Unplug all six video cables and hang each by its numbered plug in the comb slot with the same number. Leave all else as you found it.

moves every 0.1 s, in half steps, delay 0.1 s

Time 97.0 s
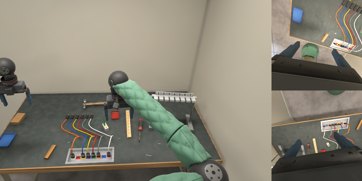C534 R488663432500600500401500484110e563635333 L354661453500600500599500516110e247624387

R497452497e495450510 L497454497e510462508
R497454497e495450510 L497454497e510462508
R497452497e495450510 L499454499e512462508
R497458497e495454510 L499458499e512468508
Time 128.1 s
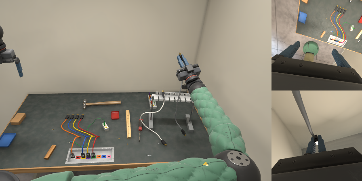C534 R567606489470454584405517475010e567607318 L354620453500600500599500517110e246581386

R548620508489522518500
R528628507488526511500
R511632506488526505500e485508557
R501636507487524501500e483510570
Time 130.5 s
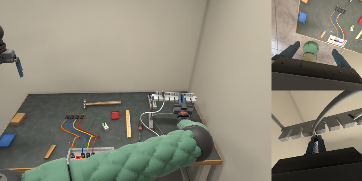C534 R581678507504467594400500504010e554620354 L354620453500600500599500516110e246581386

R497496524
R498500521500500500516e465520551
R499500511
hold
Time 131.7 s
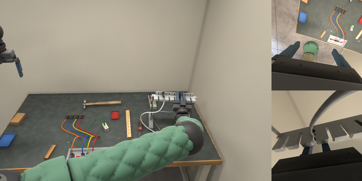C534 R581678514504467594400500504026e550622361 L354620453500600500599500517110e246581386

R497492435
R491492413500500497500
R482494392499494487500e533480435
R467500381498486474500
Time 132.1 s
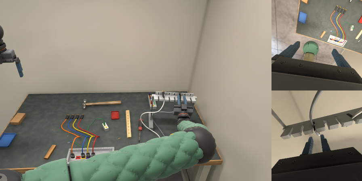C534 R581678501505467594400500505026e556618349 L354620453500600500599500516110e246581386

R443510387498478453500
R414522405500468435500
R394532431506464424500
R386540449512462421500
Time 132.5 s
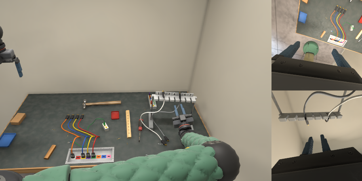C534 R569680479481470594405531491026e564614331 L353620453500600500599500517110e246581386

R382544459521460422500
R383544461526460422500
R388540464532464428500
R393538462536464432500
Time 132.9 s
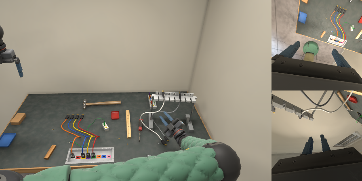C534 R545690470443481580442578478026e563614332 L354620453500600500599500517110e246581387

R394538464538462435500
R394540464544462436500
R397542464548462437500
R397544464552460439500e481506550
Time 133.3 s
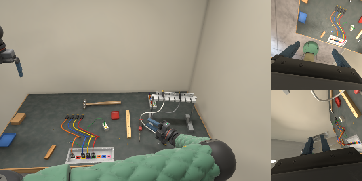C534 R523698463419494558490599495026e562615336 L354620453500600500599500516110e246581386

R400542464555458445500
R403538464556456449500
R407540463556456452500
R407540466559456452500
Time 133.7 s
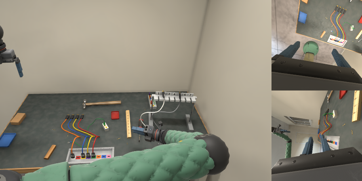C534 R503708456407513533525589537026e560616341 L354620453500600500599500517110e246581386

R411542468560454456500e476504554
R412544469560452459500
R418546475558450463500
R422552474558450463500
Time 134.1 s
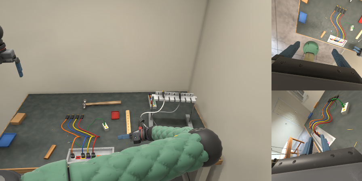C534 R483718449407534512529553580026e557616348 L354620453500600500599500517110e246581386

R416560476558448466500
R416568479552450468500e458514573
R412576483538462476500e451524580
R417574489522478485500e450538573
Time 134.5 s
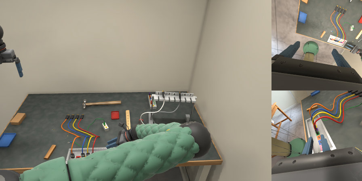C534 R466731445416555497502510599026e552618358 L354620453500600500599500517110e246581386

R428562490509492495500e455540560
R441546492e459536550
R455532492500500500500e467532538
R463522495e472528531
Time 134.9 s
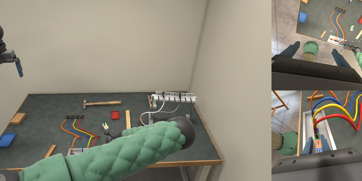C534 R450746443420560494493500600026e544624369 L354620453500600500599500516110e246581387

R472518496e475522529
R479512495
R486504497
hold
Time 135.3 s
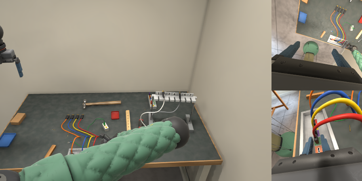C534 R444751442420560494492500600026e541627373 L354620453500600500599500517110e246581386

hold
hold
R500496497500500500474
hold
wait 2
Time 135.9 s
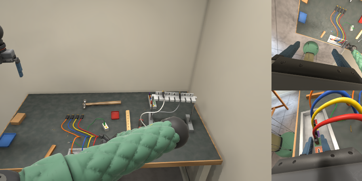C534 R443751442420560494492500600026e541627373 L354620453500600500599500517110e246581387

hold
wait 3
R499496499
R497492500
R497488500
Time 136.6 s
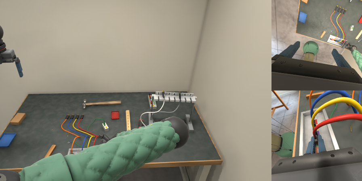C534 R443751442420560494492500600010e541627373 L354620453500600500599500517110e246581387

R496484498
R496478498
R497474500
R497472500
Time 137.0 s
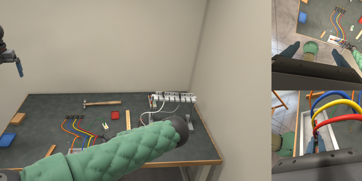C534 R443750442421561494493500600010e541626373 L354620453500600500599500517110e246581386

R499476499
R500484497
hold
hold
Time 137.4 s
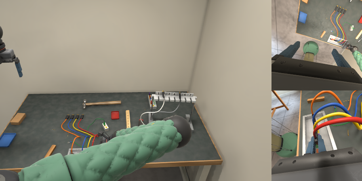C534 R443745443420560494493500600010e542625372 L353620453500600500599500517110e246581386

hold
R499496496
hold
hold
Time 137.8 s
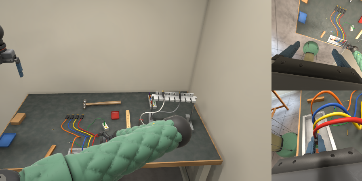C534 R443746443420560494492500600010e542625371 L354620453500600500599500516110e246581387

hold
R497496497
hold
hold
hold
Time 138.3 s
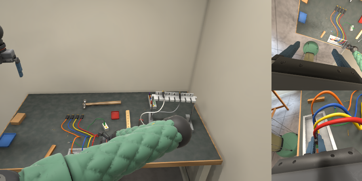C534 R443745442420560494492500600010e542625371 L354620453500600500599500517110e246581387

R500478497
R499456499
R495432507e501470504
R491412517e500458508
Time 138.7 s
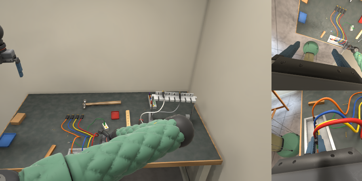C534 R443740443420560494493500600010e544622370 L354620453500600500599500517110e246581387

R481394536
R474390551
R470388562
R469390566e473464538
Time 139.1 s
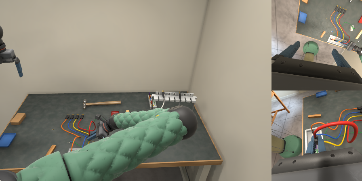C534 R439718452420560494493500600010e545613370 L353620453500600500599500517110e246581386

R467388568e468458545
R466384566
R469386566
R469386566e460468548
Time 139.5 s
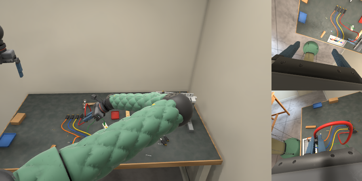C534 R432695467420560494493500600010e541603376 L354620453500600500599500516110e246581387

R467388565e455462549
R466388566501500504500e455468546
R467384565499500517500e460494542
R467372565497500532500e464512538
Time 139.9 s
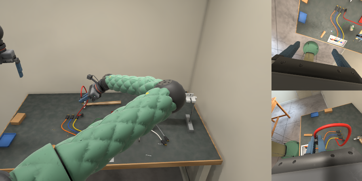C534 R426671482419558494492500600010e534594382 L353620453500600500599500517110e246581387

R472372555492504548500e469536537
R475364550486506562500e470548535
R483366540476506565500e472554531
R489368532466506564500e469546534
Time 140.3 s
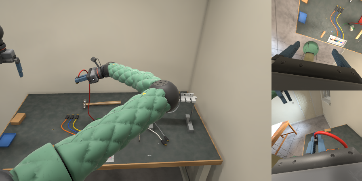C534 R420643494403525492494506600010e531598387 L354620453500600500599500517110e246580387

R492376521456502556500
R494378514451498553500
R497382508451496550500e475526526
R501382507450496549500e479518522
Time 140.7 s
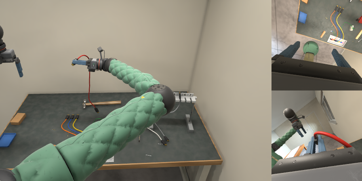C534 R419617500402483492486534593010e528604390 L353620453500600500599500517110e246580386

R510374505446494541500e492506510
R523370501445496531500e504490496 Le515508511
R547374495447500519500e525474474
R571386489447502510500e540466455
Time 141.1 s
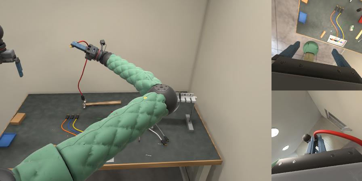C534 R422591501410456502471562573010e530603388 L354620453500600500599500516110e246580387

R596414483447504507500e551474440
R613438478447506510500e556484430
R624466476448506512500e554492426
R627486473451504515500e553502419
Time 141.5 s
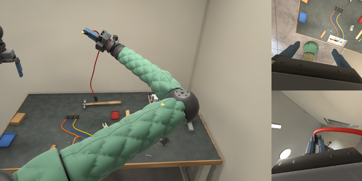C534 R444575498414454523468583545010e543596372 L354620453500600500599500517110e246580386

R630496474451504518500e549514420
R630498474452506522500e543514423
R629508475454506523500e536516429
R631512478455506528500e532518431
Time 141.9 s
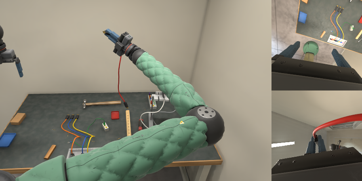C534 R472575493422454542456589515010e556598351 L354620453500600500599500517110e246580386

R631520481456504529500e524518440
R630526485459504532500e519516447
R632534491462506535500
R628540495463506536500
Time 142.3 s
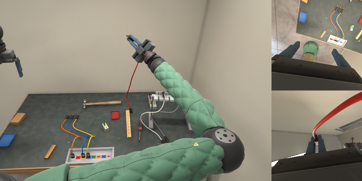C534 R501580490434454560437577490010e563603333 L354620453500600500599500517110e246581386

R625546497464506538500
R627550500465506542500
R623552499470506544500
R622556500472506547500
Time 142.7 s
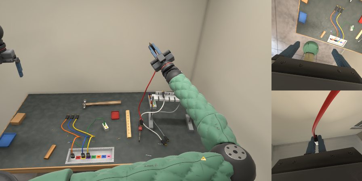C534 R529592490451454574417550475010e566606323 L354620453500600500599500517110e246581386

R613568500475506547500
R602582502479508546500
R583598502484512539500
R565610506489516529500
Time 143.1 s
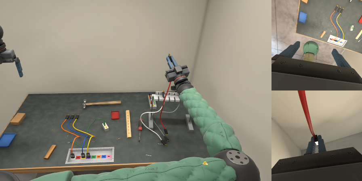C534 R553608490470454584405515474010e567607319 L354620453500600500599500517110e246581386

R542620508489524521500
R522628507488528511500
R510634505487528504500
R503634506487526501500e481510568 Le517506509
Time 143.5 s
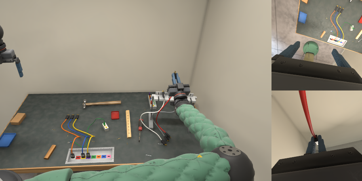C534 R562636492491459591400501490010e566608323 L354620453500600500599500517110e246581386

R498630507487522501500e477510575
R498628507489518499500e473512584
R497614503
R499590501497504500500
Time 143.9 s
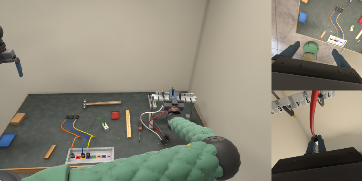C534 R563663494504466594400500504010e563611333 L354620453500600500599500516110e246581386

R497562500
R496538498
R499514496
hold
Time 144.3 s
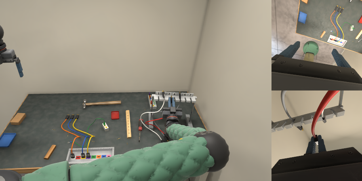C534 R563676494505467594400500505010e560614342 L354620453500600500599500516110e246581386

hold
hold
hold
hold
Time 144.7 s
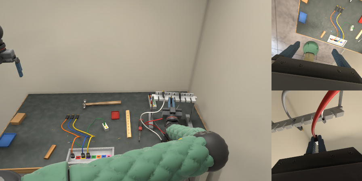C534 R563676494505467594400500505010e560614342 L354620453500600500599500517110e246581386

R499496499
R499496499
hold
hold
R498496513
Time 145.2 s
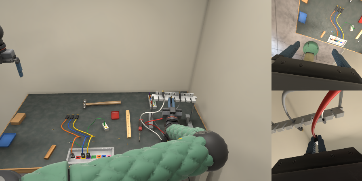C534 R563677495505467594400500505010e560614343 L354620453500600500599500517110e246581386

R500500530
R501502545
R502500552
R501498545
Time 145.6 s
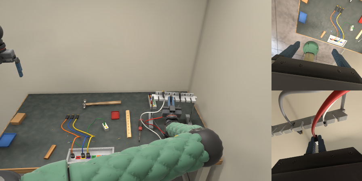C534 R563677500504467594400500505010e557616348 L354620453500600500599500517110e246581386

R501496534
R500494527
R499492525
R499496523
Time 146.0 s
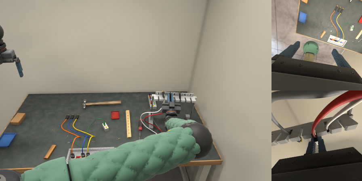C534 R564678510504467594400500505010e553618356 L354620453500600500599500516110e246581386

R498502521500500500516
R499502511
R497498503
hold
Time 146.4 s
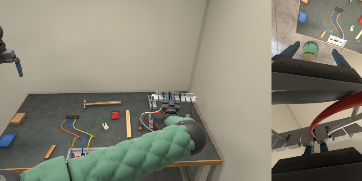C534 R564678514504467594400500505026e550619360 L354620453500600500599500516110e246581386

hold
hold
hold
R498496483
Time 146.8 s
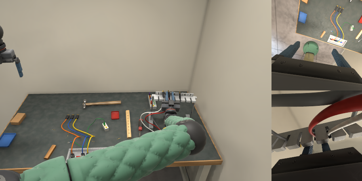C534 R564678514504467594400500505026e550619360 L354620453500600500599500517110e246581386

R498494462
R497492435
R494490413500498497500
R484492393499492487500
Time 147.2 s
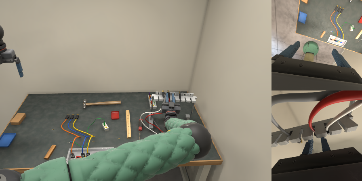C534 R564678507505467594400500505026e554618353 L354620453500600500599500516110e246581386

R472498383497486473500
R447510389499476452500
R421522407503468435500
R404532428508464423500
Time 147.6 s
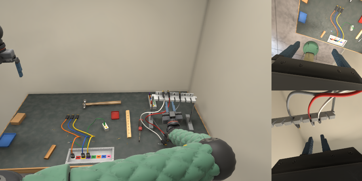C534 R557679485490469594402519495026e563614334 L354620453500600500599500517110e246581386

R396538446514462420500e497500514
R393542457519462423500e488504535
R391540461526462425500
R396542460532462428500
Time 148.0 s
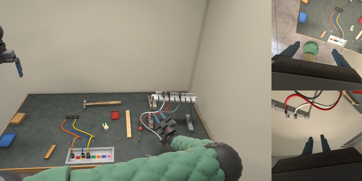C534 R536687472451478584431569478026e564613331 L354620453500600500599500517110e246581386

R399540460539462430500
R400542461543462431500
R401542463546462434500
R404540463548460440500
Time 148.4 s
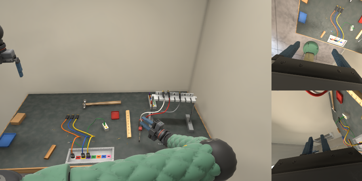C534 R515697464423492563480597489026e562614336 L354620453500600500599500516110e246581386

R406540462551460443500
R407540463555458445500
R413540463556458449500
R414538465557456453500
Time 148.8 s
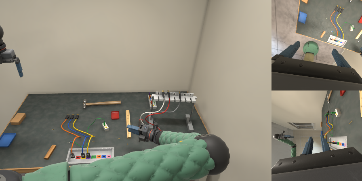C534 R495706457408509538521594527026e560616341 L354620453500600500599500517110e246581386

R415540463559456455500e476506554
R421542467559456457500
R421544469560452459500
R426548472557452462500
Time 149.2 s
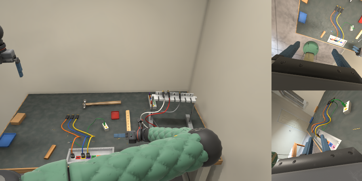C534 R477716450406529516531562571026e557616348 L354620453500600500599500517110e246581386

R426552475558450463500
R425560477557448467500e460512572
R419570479552450468500e452516578
R416576485538464476500e447526581
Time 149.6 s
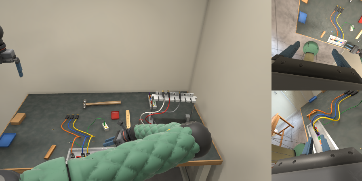C534 R462728445413550499510519598026e552617358 L354620453500600500599500517110e246581386

R418574488520478487500
R430560491509490495500
R444544492
R455532492
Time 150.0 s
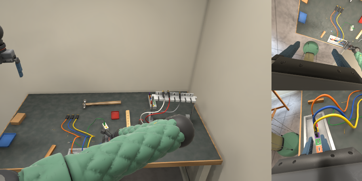C534 R445744443420560494492500600026e543623370 L353620453500600500599500516110e246580387

R468520494
R473514495
R479512498
R487504498
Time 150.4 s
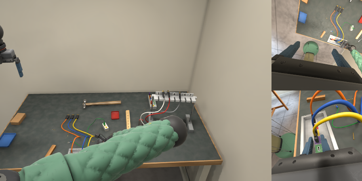C534 R437750442420560494492500600026e539628375 L354620453500600500599500516110e246580386

hold
hold
hold
hold
R497498497500500500474
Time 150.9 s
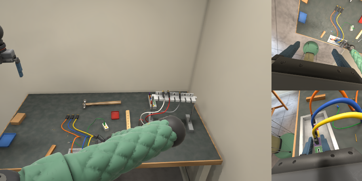C534 R436751442420560494493500600026e538628375 L354620453500600500599500517110e246580387

hold
hold
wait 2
R499492499
R499488499e490500512
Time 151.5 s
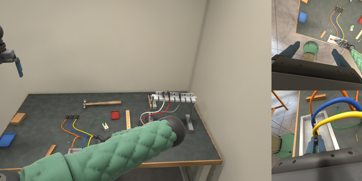C534 R436751442420560494493500600010e538629375 L354620453500600500599500517110e246580387

R499484499e489494515
R499480499e492498510
R499476499
R499474499
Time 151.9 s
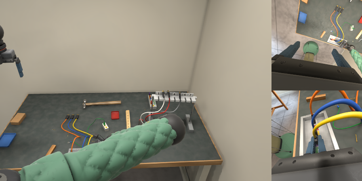C534 R436750442421561494493500600010e538627376 L354620453500600500599500517110e246581386

R499478499
R500482497
R499488499
R499494499
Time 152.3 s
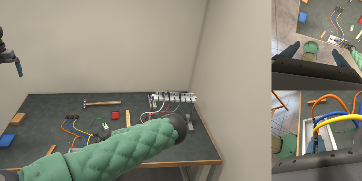C534 R435746442420560494493500600010e540625375 L353620453500600500599500517110e246580386

hold
hold
R500478497
R499456499
